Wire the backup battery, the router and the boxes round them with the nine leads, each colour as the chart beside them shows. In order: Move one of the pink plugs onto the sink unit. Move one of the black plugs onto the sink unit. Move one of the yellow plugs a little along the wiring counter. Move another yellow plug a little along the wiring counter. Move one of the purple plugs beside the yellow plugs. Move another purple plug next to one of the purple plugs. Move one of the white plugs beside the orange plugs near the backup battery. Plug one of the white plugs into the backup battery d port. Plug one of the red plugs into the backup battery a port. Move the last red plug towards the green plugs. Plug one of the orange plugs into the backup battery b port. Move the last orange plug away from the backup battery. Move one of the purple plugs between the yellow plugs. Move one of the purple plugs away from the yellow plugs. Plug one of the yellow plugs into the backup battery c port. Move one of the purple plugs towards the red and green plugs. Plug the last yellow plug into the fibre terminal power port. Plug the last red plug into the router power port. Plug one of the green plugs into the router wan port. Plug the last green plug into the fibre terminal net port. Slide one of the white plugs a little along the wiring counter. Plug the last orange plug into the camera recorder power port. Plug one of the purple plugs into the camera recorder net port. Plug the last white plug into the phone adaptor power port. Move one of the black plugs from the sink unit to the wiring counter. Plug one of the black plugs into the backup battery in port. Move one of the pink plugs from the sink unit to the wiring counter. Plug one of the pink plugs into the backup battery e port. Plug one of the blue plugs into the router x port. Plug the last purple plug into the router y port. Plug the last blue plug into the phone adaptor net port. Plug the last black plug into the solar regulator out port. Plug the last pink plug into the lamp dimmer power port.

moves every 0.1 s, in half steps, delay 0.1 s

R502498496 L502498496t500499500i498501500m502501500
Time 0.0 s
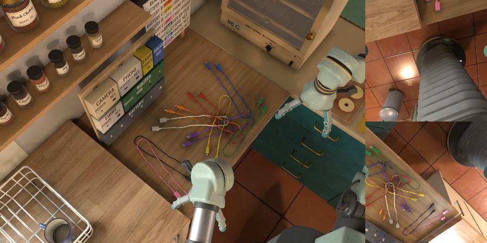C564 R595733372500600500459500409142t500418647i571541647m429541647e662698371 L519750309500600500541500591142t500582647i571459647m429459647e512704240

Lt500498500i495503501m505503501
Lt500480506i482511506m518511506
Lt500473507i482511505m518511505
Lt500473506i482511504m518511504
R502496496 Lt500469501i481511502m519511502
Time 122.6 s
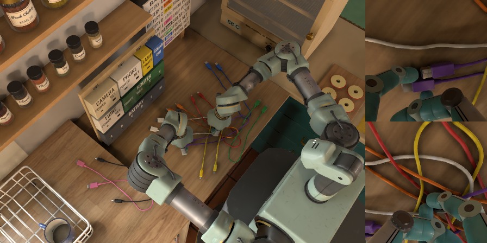C564 R537830406488599507587514452014t500528601i508504646m493504646e599759443 L509830389517598511581480555030t500471603i518490646m482490647e480734326

Rt500500499 Li492503501m509503501
Li487506496m514507495
Rt500500501
Rt500500501 Li492503496m508503496
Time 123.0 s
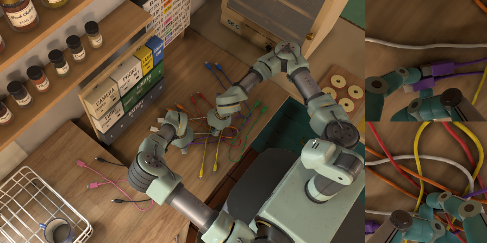C564 R537830406488599507587514452014t500528600i508505646m493504646e599759443 L508830389517598511581480555023t500472603i514494646m487495646e480734326

Rt500500502 Li494499498m507499497
R500500500 Li496498499m507498498
hold
Rt500500498
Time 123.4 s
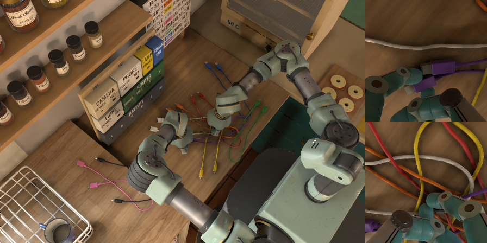C564 R537830406488599507587514452014t500528602i508505646m493504646e599759443 L508830389517598511581480554023t500472603i514493646m487494646e480734326

hold
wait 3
Rt500500501
R500502497
Rt500500502
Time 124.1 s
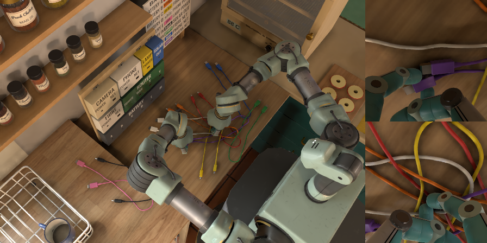C564 R537830406488599507587514452014t500528601i508505646m493504646e599759443 L509830389517598511581480554023t500472603i514493646m487494646e480734326

R500500497
hold
R499502498t500500499
Rt500500498
hold
R500500497
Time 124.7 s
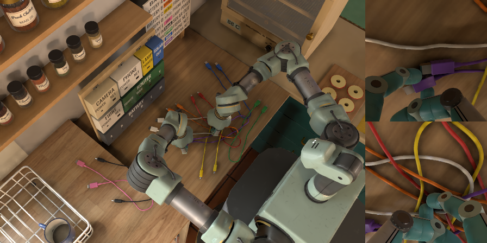C564 R537830406488599507587514452014t500528600i508505646m493504646e599759443 L509830389517598511581480554023t500471603i514493646m487494646e480734326

hold
Rt500500501
R499502498
Rt500500502
hold
R500500497
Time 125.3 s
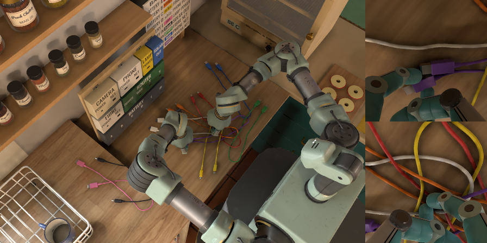C564 R537830406488599507587514452014t500528602i508505646m493504646e599759443 L509830389517598511581480554023t500472603i514493646m487494646e480734326

Rt500500499
Rt500500498 L502500496
L503492497
L505480496500498500500
L503462495502496499500m508501497
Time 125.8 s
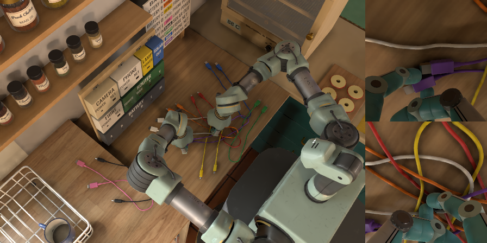C564 R537830406488599507587514452014t500528600i508505646m493504646e599759443 L509830389517598511581480555024t500472603i515492647m487493646e480734326

Rt500500501 L501448483502490499500i494501498m509503496
L499440464502478499500m510504496
R500502497t500500502 L498444442500468500500m511504496
L499456418500458500500
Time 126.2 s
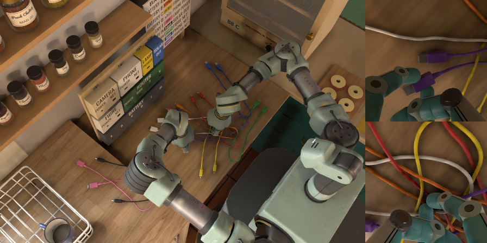C564 R537830406488599507587514452014t500528601i508505646m493504646e599759443 L509821385516598513576479562023t500471603i516492647m488496646e479727321

R500500497 L499474402500452500500
Rt500500498 L501492392499450498500e471470428
L502508391499448498500e464504426
R499502498 L502520394499448498500e456532419
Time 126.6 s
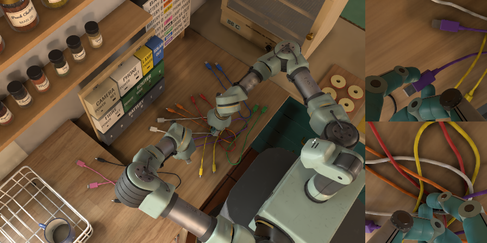C564 R537830406488599507587514452015t500528601i508505646m493503646e599759443 L509819370512598517557479579022t500472603i516493647m490497646e474720309

L499530402500450500500e458546425
L496534414500456500500e464550436
Rt500500501 L495536431500464500500e471552446
R502500499 L496536451498476501500e478554464
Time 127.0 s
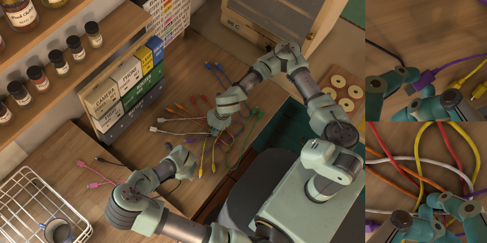C564 R537830406488599507587514452015t500528600i508505646m493504646e599759443 L508824355508598519535479591022t500471603i516492647m490497646e468727298

Rt500500502 L499530474498484501500e485550479
R502502499 L509524498e495536507
L517516514e503524526
Rt500500498 L525512523e507518536
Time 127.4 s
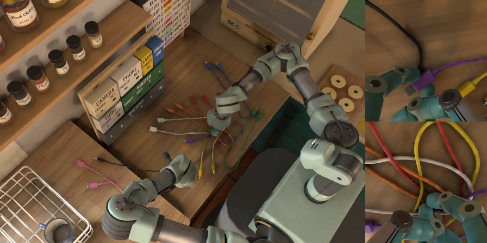C564 R537830406488599507587514452015t500528602i508505646m493504646e599759444 L509829353506598519529480594022t500472603i517492647m490497646e466734296

L523510525e508516535
R502500499 L518510519e506514526
L512510511e503514516
R500502500 L509510505e502510512
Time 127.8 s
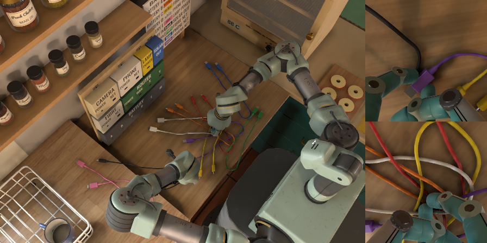C564 R537830406488599507587514452015t500528600i508505646m493503646e599759444 L511830356505598519528480594022t500471603i516489647m490498646e468735301

R500502500t500500501 Le500510506
hold
Rt500500502
hold
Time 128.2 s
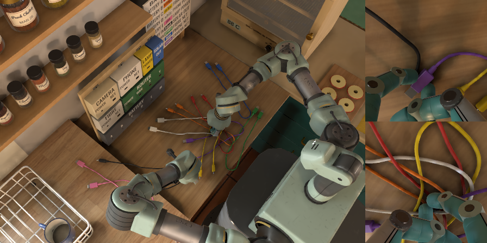C564 R537830406488599507587514452015t500528601i508505646m493504646e599759443 L511830356505598519529480594022t500472603i516489646m491498645e468735301

hold
Rt500500498 Lt500500498i504498500m494497500
Li507496500m492496500
Lt500500499i509495500m493495499
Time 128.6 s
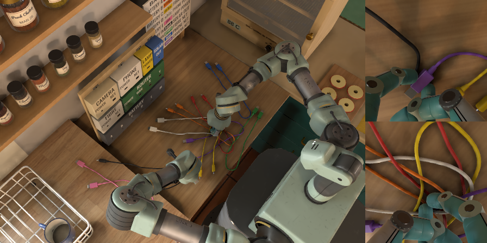C564 R537830406488599507587514452015t500528601i508505646m493504646e599759443 L511830357505598519529480594026t500472601i517488645m487496645e468735302

Lt500500501m493495499
Li503499502m493495500
Rt500500501 Li501500503m496497501
Rt500500502 Li497503502
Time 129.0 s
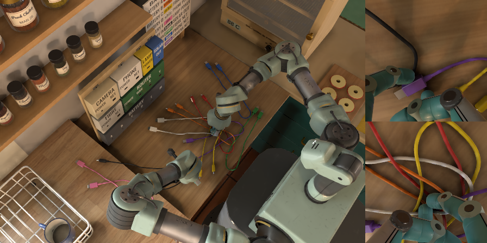C564 R537830406488599507587514452015t500528600i508505646m492504646e599759443 L512830357505598519529480594033t500471602i519487644m480491645e468736302

Li495506501m499499502
Li497504502m499498502
Rt500500501 Li501501502m499498503
Rt500500499 Li503498502m499497503
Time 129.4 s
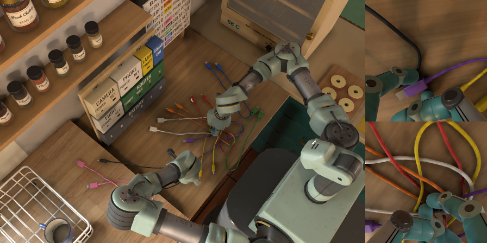C564 R537830406488599507587514452015t500528602i508505646m492504646e599759444 L512830357506598519529480594030t500471602i516490645m480491646e468736302

Rt500500498 L503506500
Lm497496502
Li502498501m495496502
L500502500m494496501
Rt500500501 L502494499m493497500
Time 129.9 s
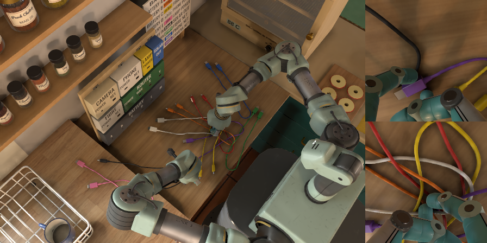C564 R537830406488599507587514452015t500528600i508505646m492504646e599759443 L512830357506598519529480594031t500471602i517489645m481490646e468736302

L500478500502502499500m492497500
Rt500500502 L500458503504506499500m493499500
L496444514506514498500m501501500
R500500497 L494442524510526497500i501500500m505501500e503456485
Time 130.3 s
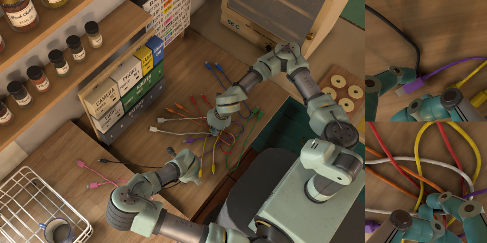C564 R537830406488599507587514452015t500528602i508505646m492504646e599759444 L511825358507598520531478593037t500472602i519488646m473488646e468732300

Rt500500498 L488448536512536495500m506501500e504466489
L484456543513542494500e501478489
L480464548514544491500m503500500e498492488
R502502499 L478470552515546490500
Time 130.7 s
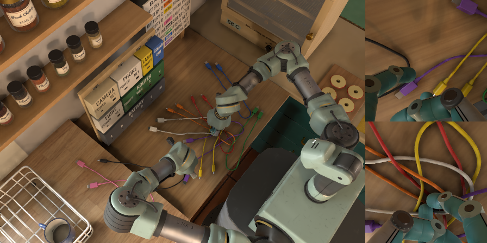C564 R537830406488599507587514452015t500528600i508505646m492504646e599759443 L509818364514596524549472583034t500471602i519488646m479489646e468727298

L478474555514548488500
Rt500500501 L479480556514548488500
Rt500500502 L478484558512548487500
L478490558512548487500
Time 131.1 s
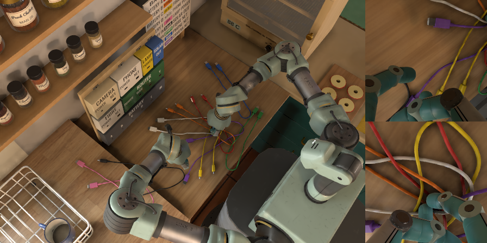C564 R537830406488599507587514452015t500528601i508505646m492504646e599759443 L506815373527593525566463565033t500472602i519488646m480489646e468730298

L476494559512548487500
Rt500500501 L476498559511548485500
Rt500500499 L479506559511548485500
Rt500500498 L481514558510548484500
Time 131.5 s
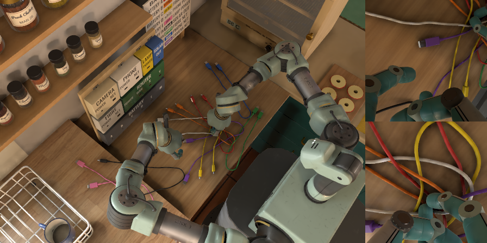C564 R537830406488599507587514452015t500528602i508505646m492504646e599759443 L502814383540589522577454544033t500471602i519488646m480489646e468738304

L484524553508548485500
L488532544506546485500
L494534534507540486500
Rt500500501 L500530521504530489500
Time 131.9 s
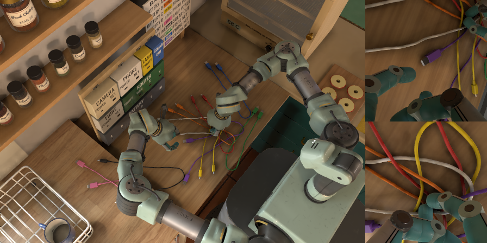C564 R537830406488599507587514452015t500528600i508505646m492504646e599759443 L500819390552584513581446522033t500471602i519488646m480489646e473748315

L502520509505520493500
R500500497t500500502
L502502499
hold
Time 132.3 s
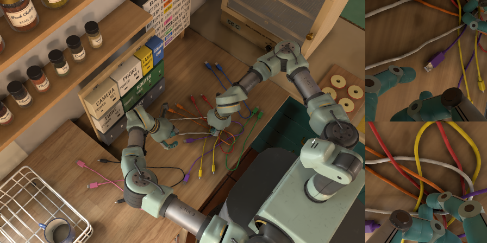C564 R537830406488599507587514452015t500528602i508505646m492504646e599759443 L500822392556582510581443514033t500472602i519488646m480489646e475751319

Rt500500498 L502498499500500500500
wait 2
R500502497 Li499501500m501501500
hold
Rt500500501
Rt500500502 Li499501500
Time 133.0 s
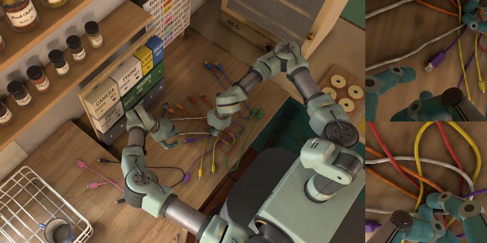C564 R537830406488599507587514452015t500528600i508505646m492504646e599759443 L500822392556582510581443514032t500472602i519489646m481489646e475751319

hold
hold
Rt500500501
Rt500500499
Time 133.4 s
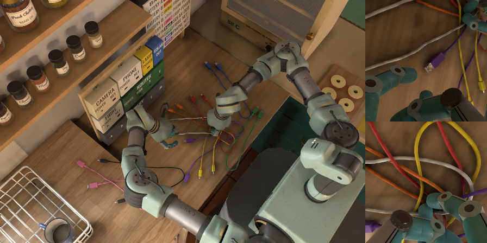C564 R537830406488599507587514452015t500528602i508505646m492504646e599759443 L500822392556582510581443514031t500471602i518489646m481489646e475751319

Rt500500498
hold
hold
hold
Rt500500501 L512502498499500508500
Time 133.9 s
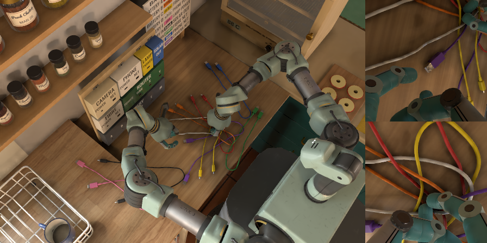C564 R537830406488599507587514452015t500528600i508505646m492504646e599759443 L500822392556582510581443514031t500472602i518489646m481489646e475751319

L524504498497500518500
Rt500500502 L544510500494498531500
R502500499 L559514502492498540500
L569518505492498546500
